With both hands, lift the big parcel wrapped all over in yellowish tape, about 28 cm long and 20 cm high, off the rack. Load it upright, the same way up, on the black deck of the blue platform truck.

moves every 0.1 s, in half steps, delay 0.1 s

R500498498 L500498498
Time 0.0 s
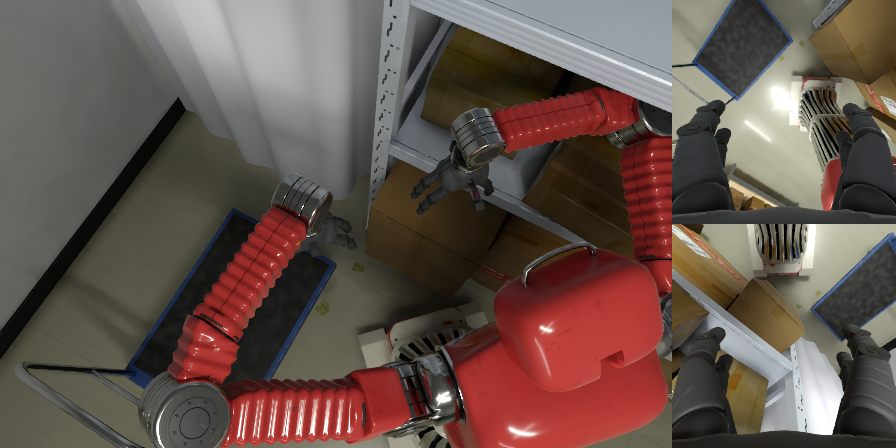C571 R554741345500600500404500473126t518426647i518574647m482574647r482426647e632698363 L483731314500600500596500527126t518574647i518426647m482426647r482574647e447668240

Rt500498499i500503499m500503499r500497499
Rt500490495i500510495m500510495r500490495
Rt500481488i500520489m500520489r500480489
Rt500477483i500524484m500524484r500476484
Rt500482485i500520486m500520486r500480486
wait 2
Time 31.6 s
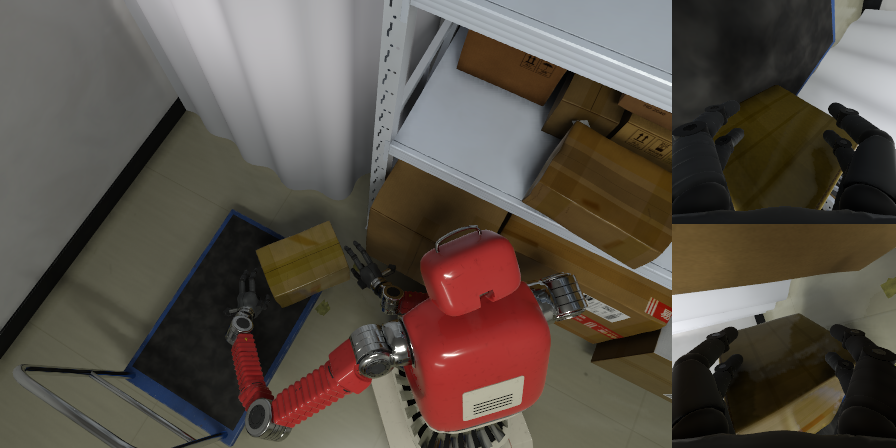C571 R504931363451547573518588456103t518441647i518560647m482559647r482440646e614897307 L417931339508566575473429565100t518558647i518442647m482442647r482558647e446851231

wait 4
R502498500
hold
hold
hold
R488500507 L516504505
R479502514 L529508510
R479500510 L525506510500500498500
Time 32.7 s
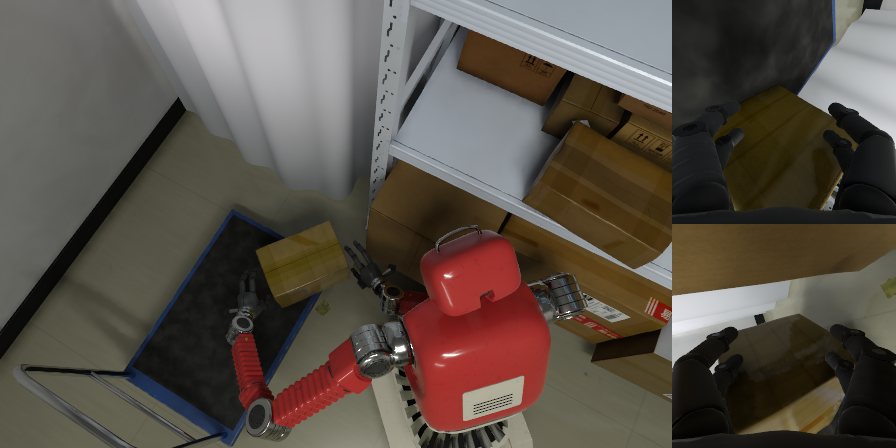C571 R503931364451547573518588456103t518441647i518560647m482559647r482440646e612896308 L419932339508566575473429565100t518558647i518442647m482442647r482558647e446851231

R484496499 L519502507502498496500
R481494491498500504500 L521500507502496494500
R471490486499500508500r500501500 L529500508503496492500
R467480484500496506500m500501500 L529494508502502494500
R469470486502492504500 L527486506502508498500
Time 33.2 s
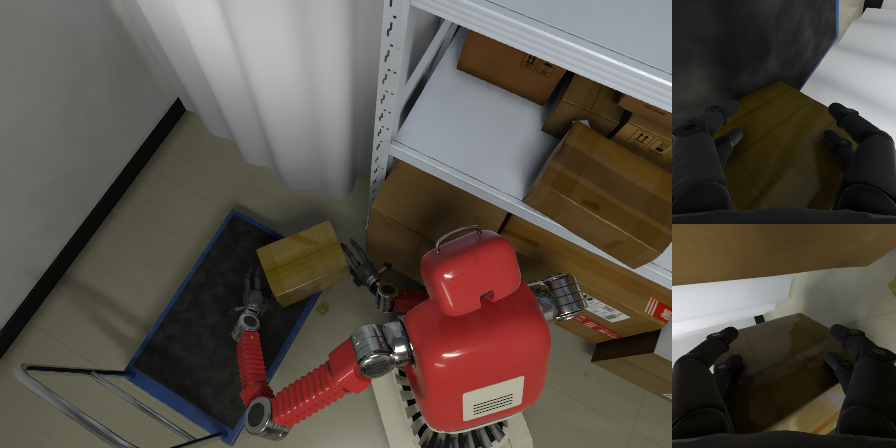C571 R501932365452547574519588456103t518441647i518560647m482559647r482439646e609896308 L422932341507565575472429564100t518558647i518442647m482442646r482558647e445851232

R471460486r500501501 L527474506502508498500
R473452486 L529462506
R473448486r500493500 L527458508
R471448486m500492502r500489499 L527460508m500506501r500505500
R471458486504492504500m500489502r500486498 L525470508m500507501r500506499
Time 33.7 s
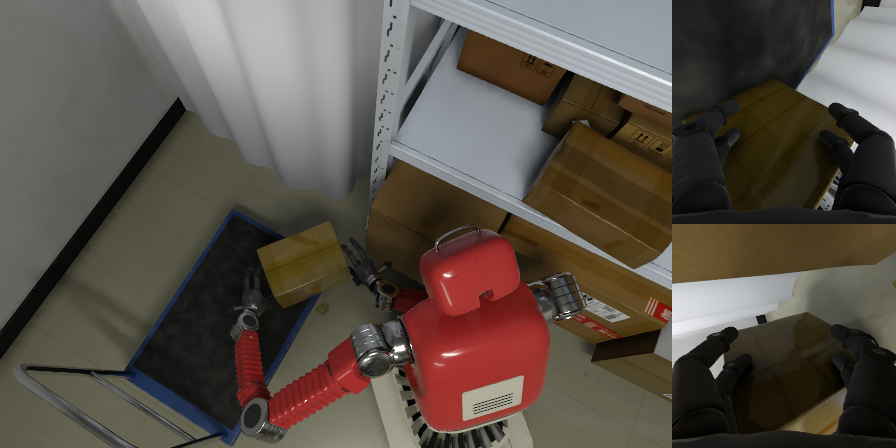C571 R501926365452547574518588456103t518441647i518560647m482568645r482451648e610896308 L422927341507565575472429565100t518558647i518442647m482437646r482554647e443845230

Rm500487502r500483497 L527482506m500508501r500507499
Rm500485503r500481497
Rm500484503r500479497 Lm500507501r500507499
Rm500484503r500479496
Rm500484502r500478495 Lr500507499
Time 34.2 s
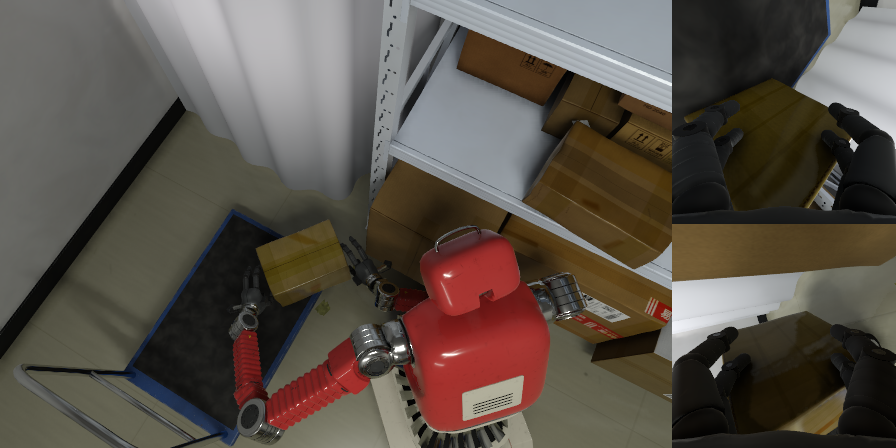C571 R501925365452547574519588457103t518441647i518560647m482564646r482448648e610896308 L422925341507566575472429565100t518558647i518442647m482442646r482557647e442844230

Rm500484502r500478495
Rm500484502r500478495 Lr500506499
Rr500478495 Lm500502501
Rr500478494
Rm500486502 Lm500501501
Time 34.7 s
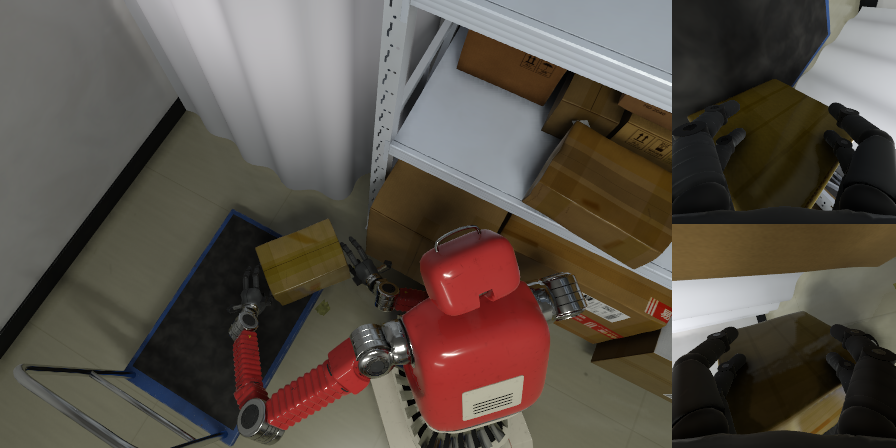C571 R501925365452547574520588457103t518441647i518560647m482559646r482442647e610896308 L422925341507565575472429565100t518558647i518442647m482445647r482559647e442844230

Rr500479494 Lm500500501
Rr500480494e489498511 Lm500499500r500504499
Rr500480494e492496527
Re493494537 Lm500498499
Re493494537 L527490506
R471472484501492510500r500482494 L525484506502512500500m500498499r500504499
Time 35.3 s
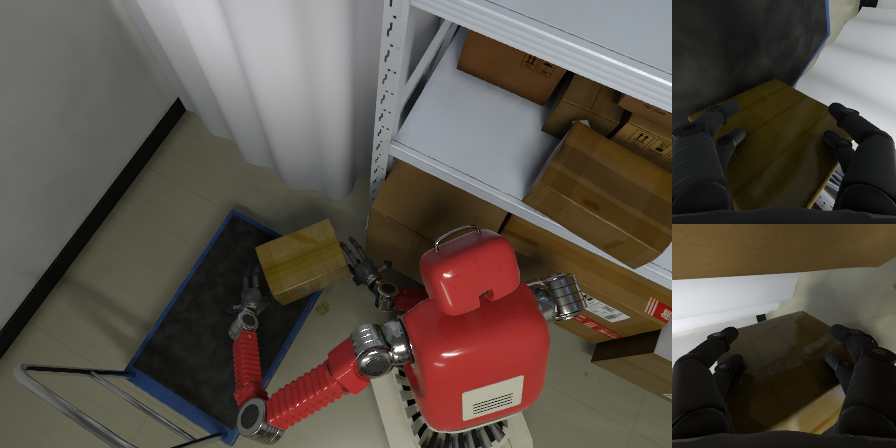C571 R501925365452547574520588457103t518441647i518560647m482559647r482439646e611895315 L422925341507565575472429564100t518558647i518442647m482444647r482558646e442844230

R470468478r500483494 L523476508502514500500m500498499
R470466468499488512500m500487501 L519470511502518500500
R469466462499486516500r500484495 L515470513500524500500m500498500
R467470454499486518500r500486496 L513472517500530500500m500498500
R462476451499486518500m500489501 L509476519502532500500r500506500
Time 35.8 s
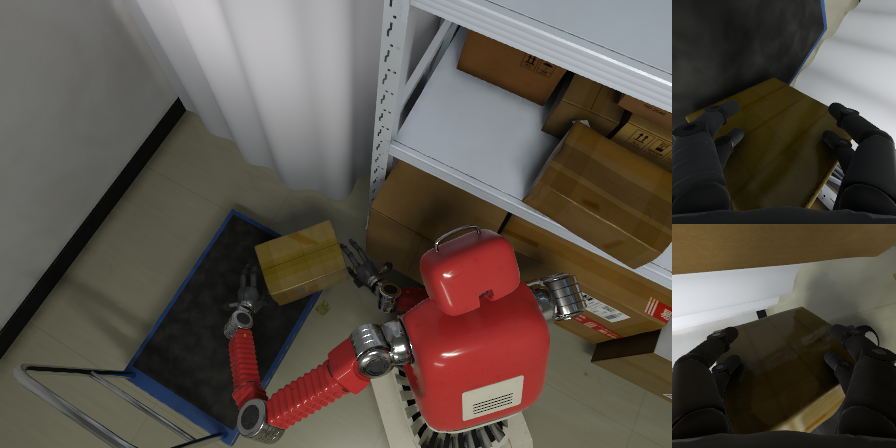C571 R500923361447546571516588455103t518441647i518560647m482558647r482437645e614896314 L420920342514565574478429567100t518558647i518442647m482442646r482557646e442845232

R458484449499484518500r500488497 L509488519502532498500
R456488451499486518500m500491501r500489497 L511498519502532498500r500507500
R455492453501488516500r500490498 L513506519500532498500r500508499
R451494453501488516500r500491498 L513510519500534498500r500509499
R447496456503488516500m500492502r500492499 L515512519502534498500
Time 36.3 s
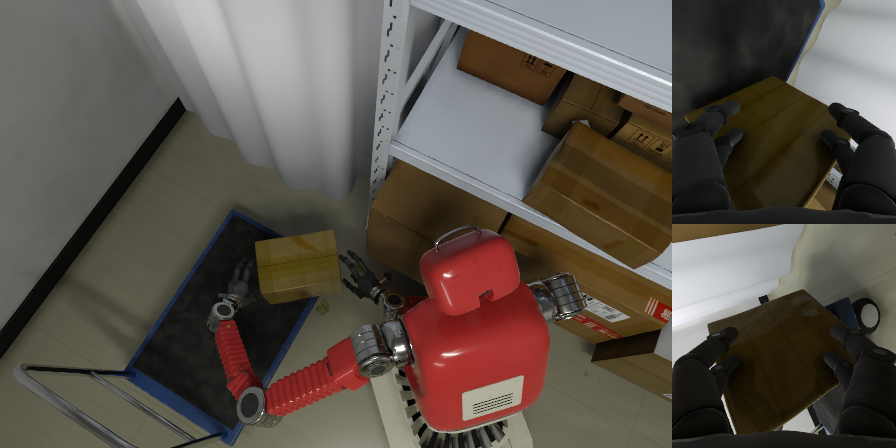C571 R497926350437541567506588452103t518441647i518560647m482557646r482436645e616897309 L414921346529565570492429570100t518558647i518442647m482441646r482556647e440851243

R445496458503490514500 L517514519502532498500m500500501r500509499
R443492462503492514500r500493500 L521514517500532498500r500510499
R441490464503492512500m500493502r500494500 L521512517500532496500
R444486472503492510500r500494500 L525508514502528496500r500511498
R446484478503492508500 L529508512502526496500
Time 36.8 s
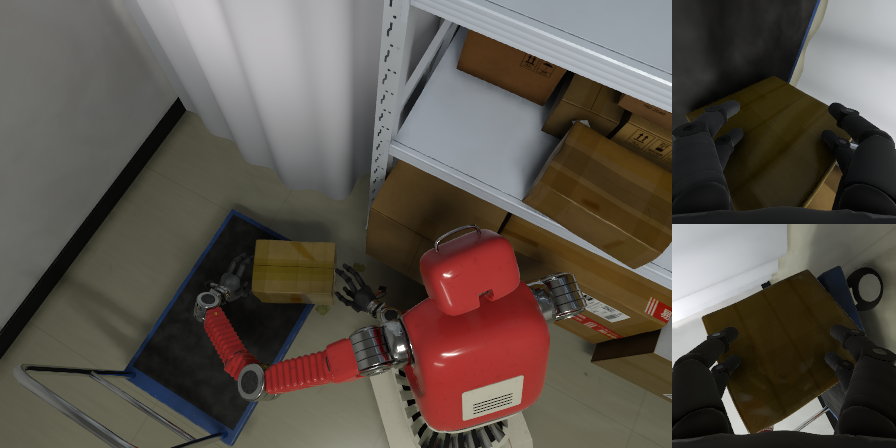C571 R491930340431532565497588452103t518441647i518560647m482559647r482437645e613897305 L410925351542566563506429570100t518558647i518442647m482441647r482556647e438856259

R451482487502494506500r500495501 L533504508500520496500m500501500
R456480497r500495501 L534504504500516496500r500512498
R460484503502498500500r500496501 L538508499
R462490507r500496501 L540516497499508492500r500513498
R464494507500498500500m500492501r500497501 L540520495499504490500m500501500r500513497
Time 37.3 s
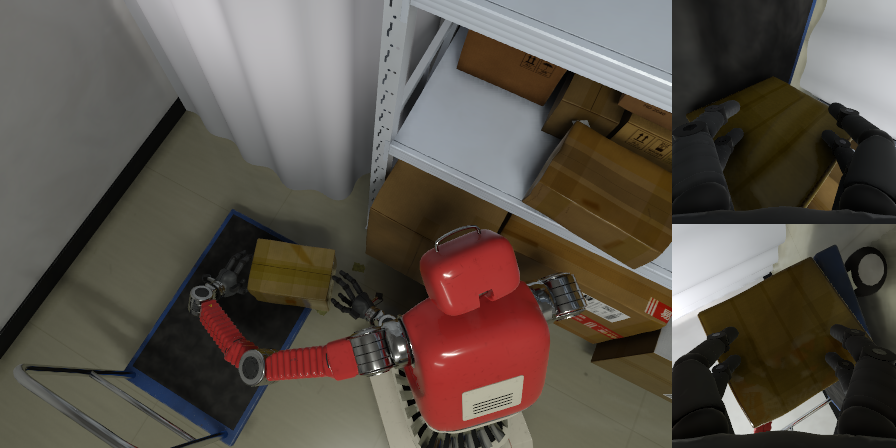C571 R489933336429528564492588453103t518441647i518560647m482559647r482438646e611896304 L409927352545566560512429569100t518558647i518442647m482442647r482556647e439858266

R468494506502500504500m500492501 L538518497499502488500
R474494504m500494502r500499502 L534516498497500488500
R480492503500500504500m500496502r500502502 L530514498m500499500r500510497
R480490503m500499503r500505502
Rm500501502r500508502 Lm500496501r500503499
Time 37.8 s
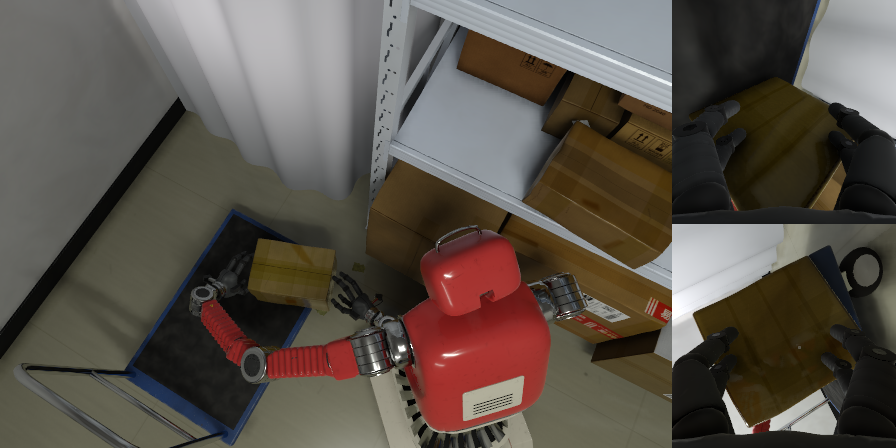C571 R489935336428528563493588453103t518441647i518560647m482553646r482432646e611896304 L409929352546566559512429570100t518558647i518442647m482446646r482566645e439858267

Rm500502502r500510502 Lm500495501r500500501
R480488503m500504501r500511501 Lm500494501r500498501
R482490503m500505501r500513501 L526508498m500493501r500497501
R496494500500502502500m500505501r500513502 L510504499500498494500r500496501
R512498495500500500500m500506501r500514502 L494500502500500500500m500493500r500495501
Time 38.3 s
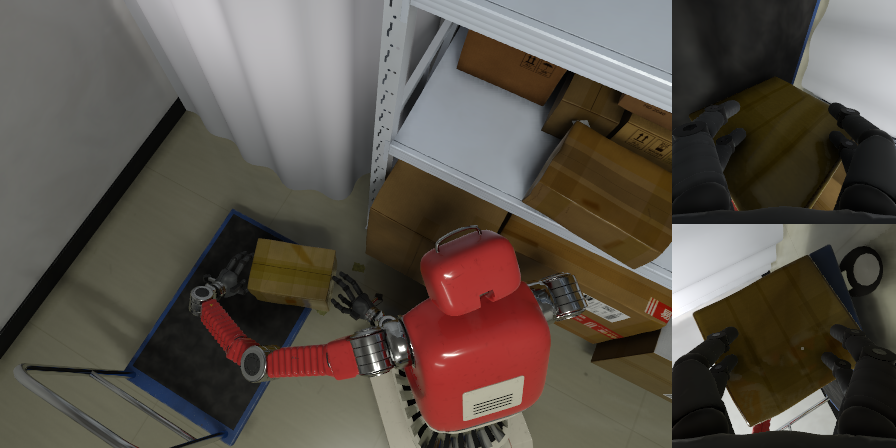C571 R489934336427528563493588453103t518441647i518560647m482555647r482435646e611896304 L409928353546566559512429570100t518558647i518442647m482445647r482565645e439858268

R524498494m500505500r500512502 L487492515498498502500r500494501
R534490496500502498500m500501499r500503500 L486474533496496504500m500498500r500494501
R550480494498502498500r500496499 L490454555491494509500m500502500
R566476491494502498500r500494499e570506495 L493440575485494513500m500503500
R576470493490504497500e576504495 L498428580483494515500m500503500
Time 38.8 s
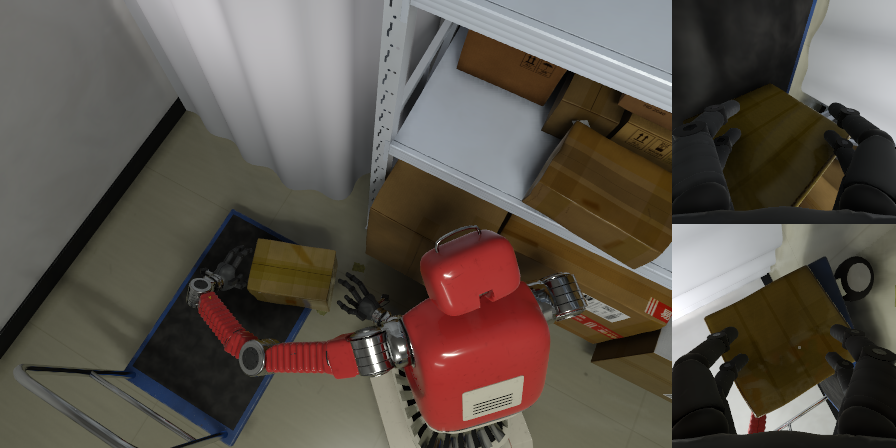C571 R498932334428530562494587451103t518441647i518560647m482560647r482444647e623898303 L406923361542572556515434574100t518558647i518442647m482439647r482558647e436854274

R576468491486506495500r500497500 L501424576481494517500
R576466493479508491500 L515418567477494518500
R572466495475508490500 L528416558477494516500
R566466495471508490500 L541416543477494516500
R558468496469510488500 L556420528477494514500
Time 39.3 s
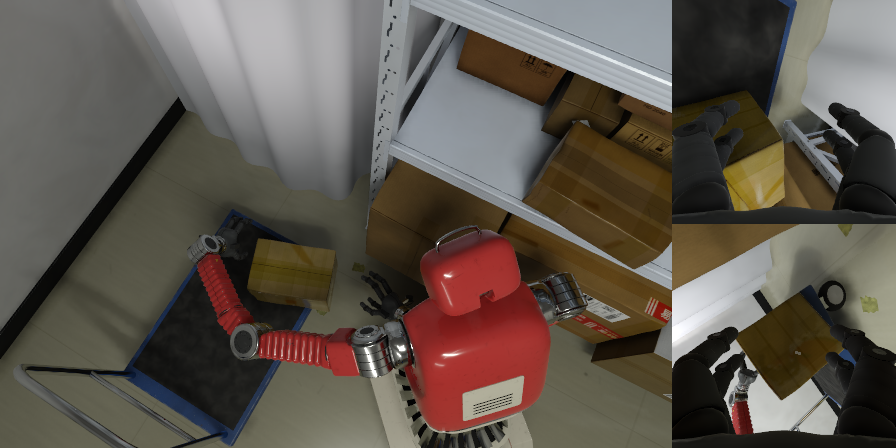C571 R519925333434547559497577436103t518441647i518560647m482560647r482440647e641897300 L409903379527587542519453586100t518558647i518442647m482441647r482558647e432844284

R546472497469510488500 L571428511479494510500
R540474497469510488500 L582436498480494507500
R530478498473508490500 L589448488482496505500
R522482498477506492500 L597456483484496505500
R516488499483504493500 L597466477488496503500
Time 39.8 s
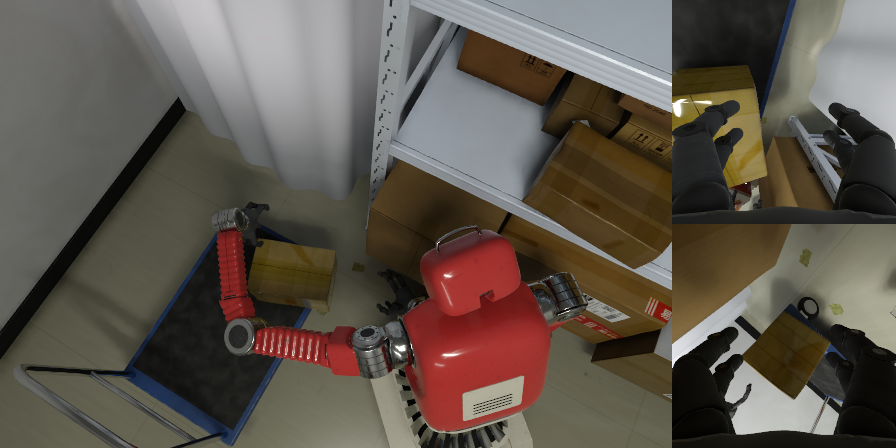C571 R530919332445568548499557418103t518441647i518560647m482560647r482440647e642897299 L429887380518595526518471594100t518558647i518442647m482441647r482558647e430839284

R512490501488504495500 L600474475490498501500
R508490499490504495500 L602482473490498501500
R506494500 L600490473492498501500
L600498471494500500500
R502496500498500500500 L600504469496500500500
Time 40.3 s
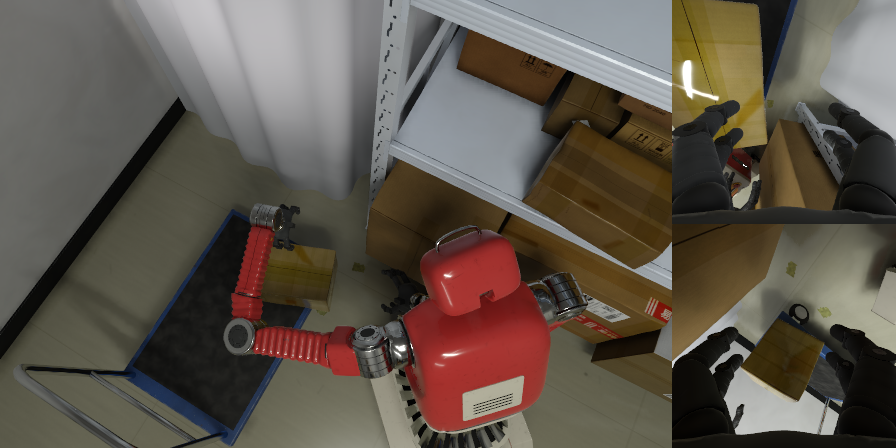C571 R533918332449575543498549413103t518441647i518560647m482560647r482440647e641897298 L456883374515597518516479597100t518558647i518442647m482441647r482558647e431841284

R500496500 L600512465496500500500
L596520463496500502500
L591528459496500504500
L587536456494500506500
L577544450495500510500
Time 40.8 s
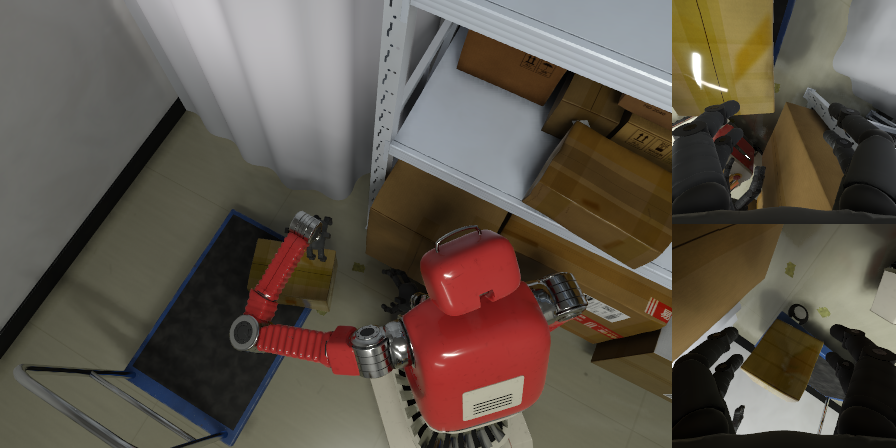C571 R533918332449575542498548412103t518441647i518560647m482560647r482440647e641897299 L482889365512598515516483597100t518558647i518442647m482441647r482558647e434848287

L570554447495500512500
L556558446495500514500
L542560447495500516500
L528558448495500516500
L516560449493500519500
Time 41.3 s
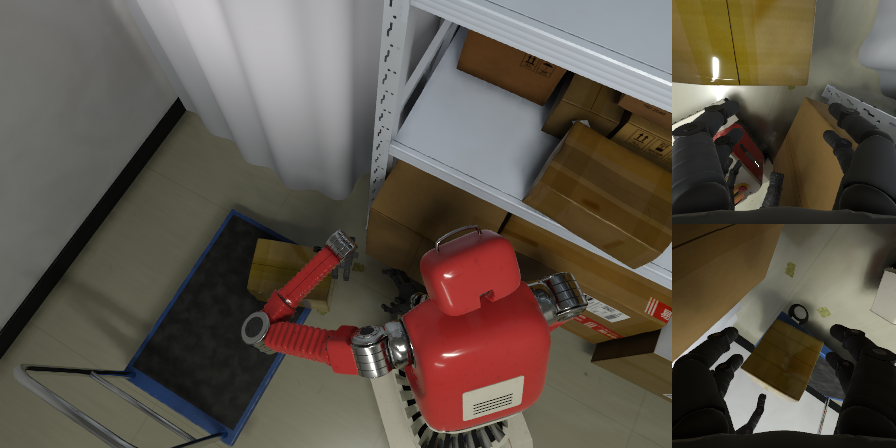C571 R533918332449575542498548412103t518441647i518560647m482560647r482440647e641897299 L497904351499599510518490598100t518558647i518442647m482441647r482558647e440858287

L509560451493500519500
L501560452493500519500
L495558454493500519500
L491550463493502519500
L492536473495500512500
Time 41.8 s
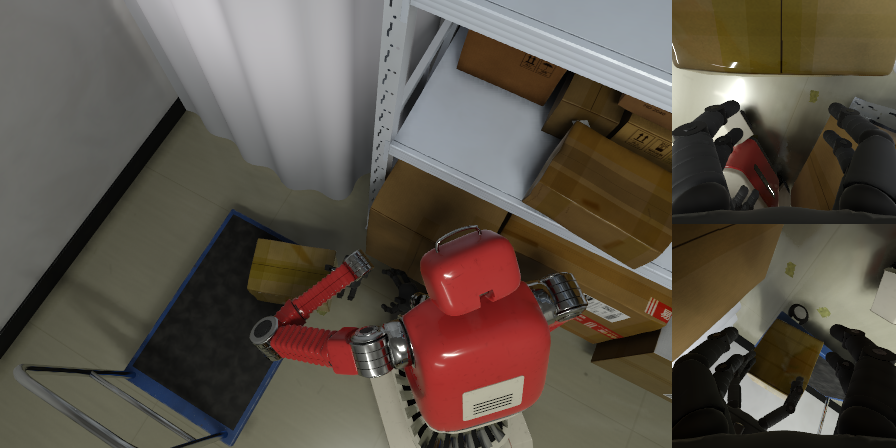C571 R533918332449575542498548412103t518441647i518560647m482560647r482440647e641897299 L497920339483598504519500598100t518558647i518442647m482441647r482558647e444864284

L495520482497500508500
L497508490
hold
hold
L500496500
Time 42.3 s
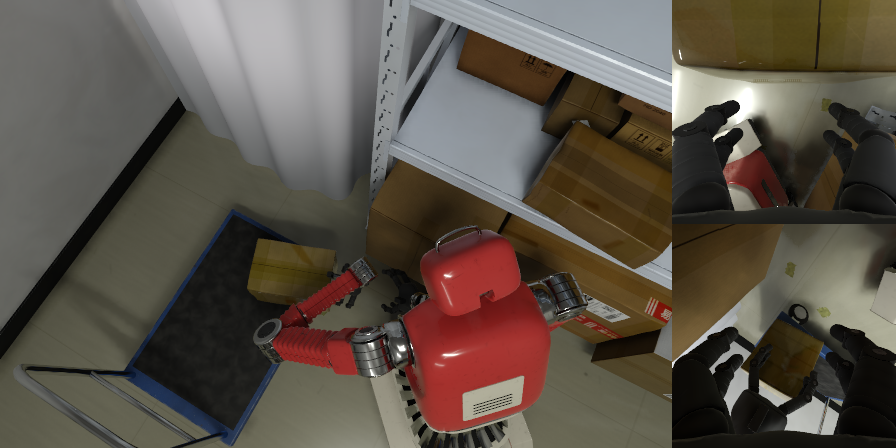C571 R533918332449575542498548412103t518441647i518560647m482560647r482440647e641897299 L496925335477597501519503598100t518558647i518442647m482441647r482558647e445865283

L498498502
L493502511502500500500
L487508519504498502500
L481510515
L477512510
L474506504500502500500
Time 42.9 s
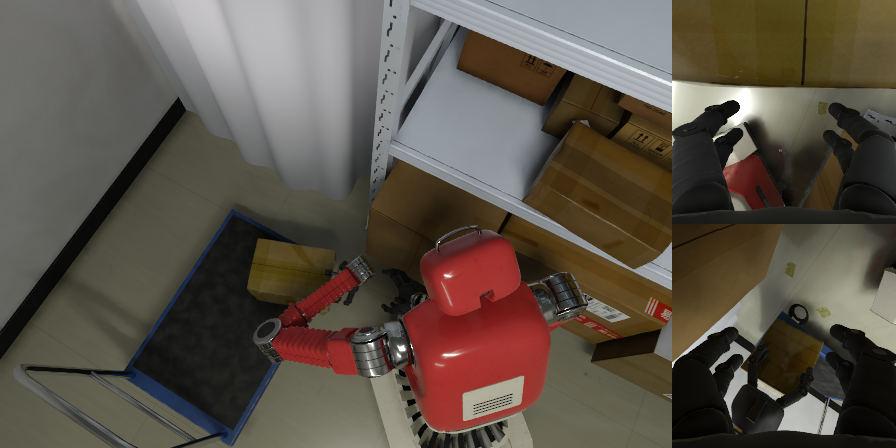C571 R533918332449575542498548412103t518441647i518560647m482560647r482440647e641897299 L493927338477597503518502598100t518558647i518442647m482441647r482558647e444864283

L474502502
L470498500500506502500
L458498501502512504500
L450498502502514504500
L448496500502516504500t500501499i500505501
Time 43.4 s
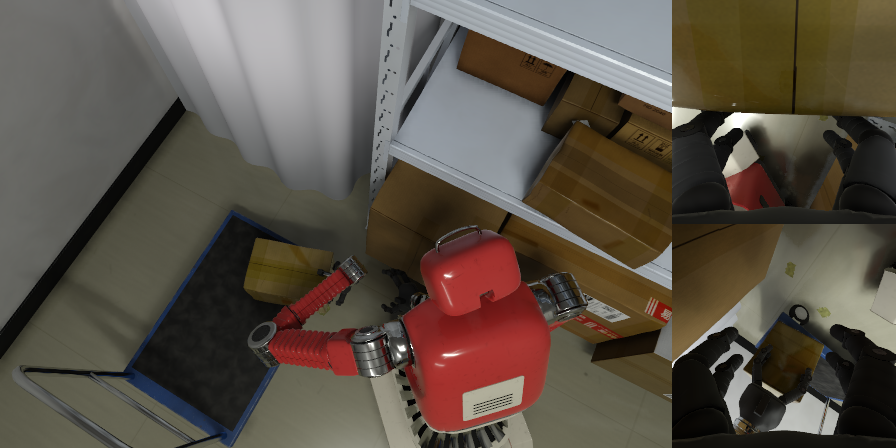C571 R533918332449575542498548412103t518441647i518560647m482560647r482440647e641897299 L486928338476597504523502597104t518557647i518437646m482441647r482558647e440859279

L444496500502518504500t500498500i500508502m500504501r500495501
L442496500502520502500t500494500i500514502m500510501r500489501
L442496500502520502500t500492501i500517502m500513501r500487501
L440496500502520504500
L442496502502520504500t500506499i500501500m500493499r500509499
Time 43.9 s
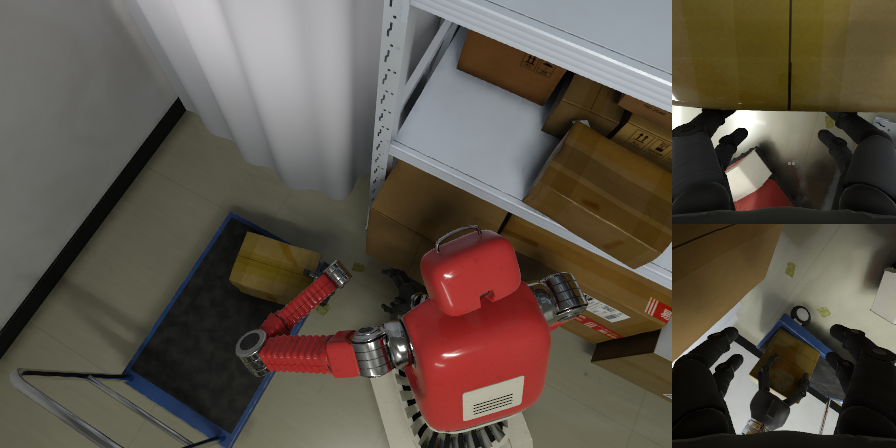C571 R533918332449575542498548412103t518441647i518560647m482560647r482440647e641897299 L473928337476597507535502594093t518551647i518443647m482451648r482547648e434850272

L446496502502518504500i500498500
L454496501502516502500t500507499i500496500
L458496501502514502500t500502500i500496500
L466496502
L476496504500508504500
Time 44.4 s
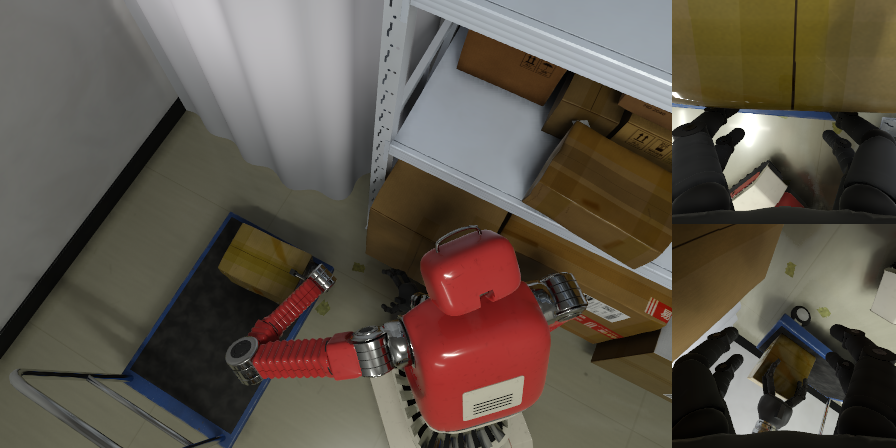C571 R533918332449575542498548412103t518441647i518560647m482560647r482440647e641897299 L462928336476596511545501589100t518558647i518442647m482443647r482558647e431842267

L484496503
Lt501501500
hold
hold
Rt500498500i500502500m500502500r500498500 L508496495t501503500i500499500m500498500r500501500
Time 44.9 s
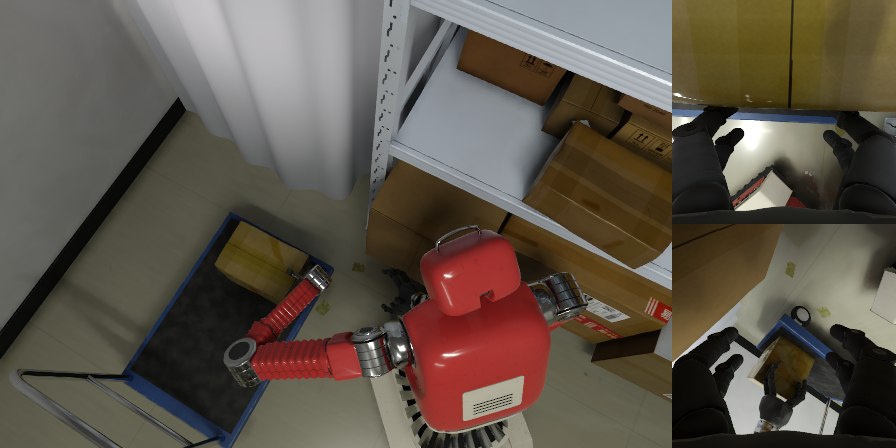C571 R533918332449575542498548412103t518441647i518560647m482560647r482440647e641897299 L460928336475596512547502588101t518558647i518441647m482443647r482558647e430842267

Rt500494500i500505500m500505500r500495500 L521494490t501507500i500495500m500495500r500505500
Rt500491500i500509500m500508500r500492500 L545492483500502500500t500510499i500492500m500491500r500508500
Rt500490500i500510500m500510500r500490500 L561488480t499510500i500490500m500489500r500511500
Rt500491500i500510500m500510500r500490500 L567482487i500490500m500489500r500511500
Rr500494500 L570476495t500507500i500493500m500492500r500508500
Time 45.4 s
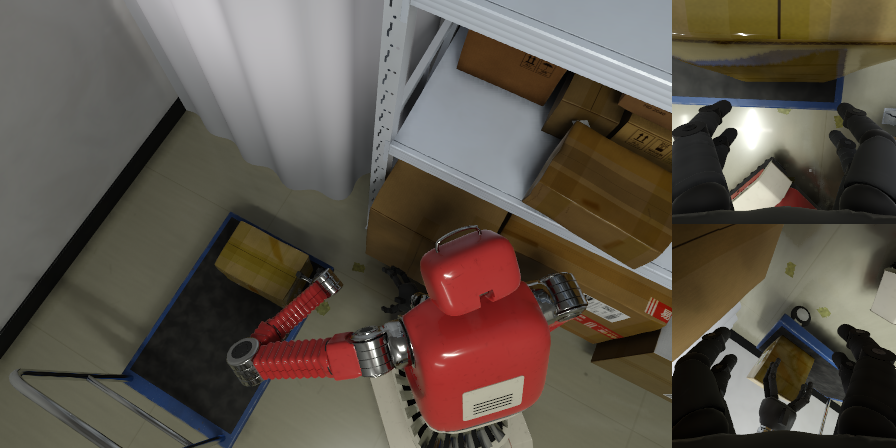C571 R533918332449575542498548412126t518429647i518571646m482572647r482428647e641897299 L472926333475596512548502588124t518570647i518430647m482430647r482570647e432847269

L568474503t500504500e519536535
L563474508e519536537
L547478509
L526484504
L514490503
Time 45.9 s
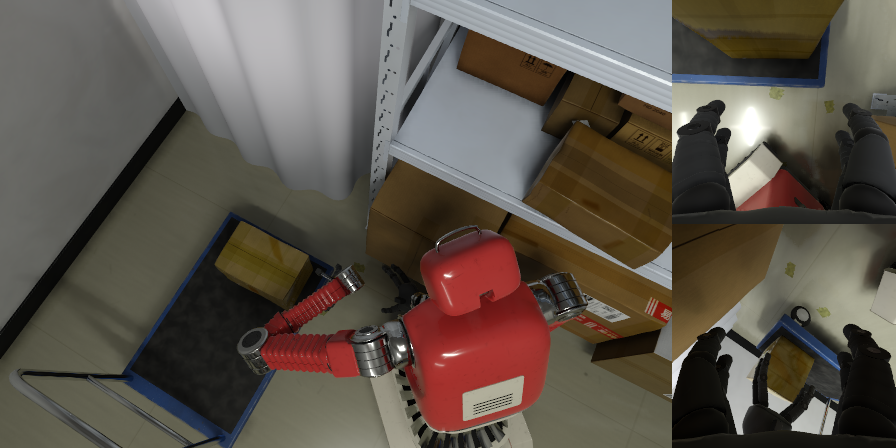C571 R533918332449575542498548412126t518426647i518574647m482575647r482426647e641897299 L485921335475596512548502588126t518574646i518426647m482426647r482574647e437855276

hold
hold
hold
hold
hold
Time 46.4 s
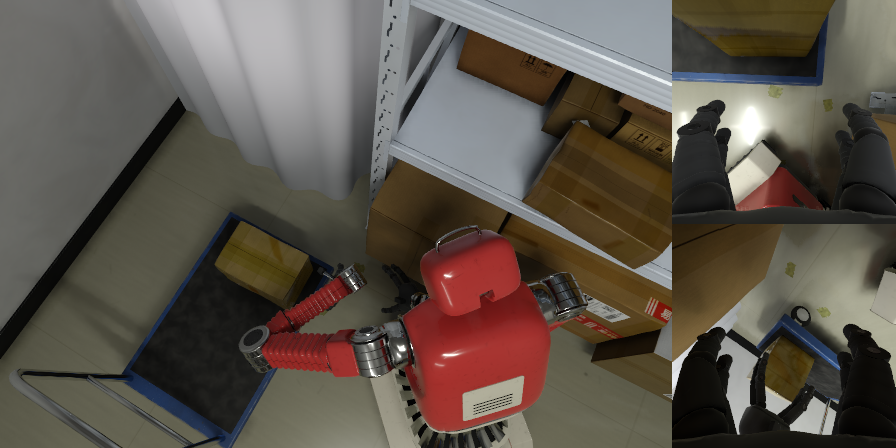C571 R533918332449575542498548412126t518426647i518574647m482575647r482426647e641897299 L486921335475596512548502588126t518574646i518426647m482426647r482574647e437855277

hold
hold
hold
hold
hold
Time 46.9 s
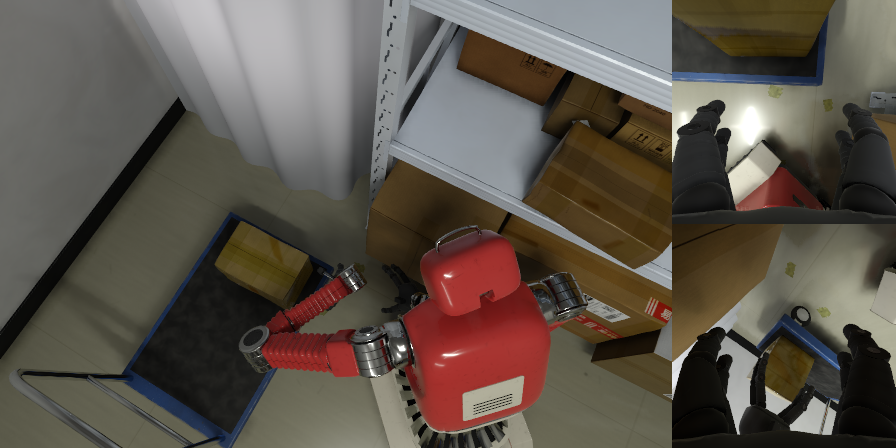C571 R533918332449575542498548412126t518426647i518574647m482575647r482426647e641897299 L486921335475596512548502588126t518574646i518426647m482426647r482574647e437855277

done
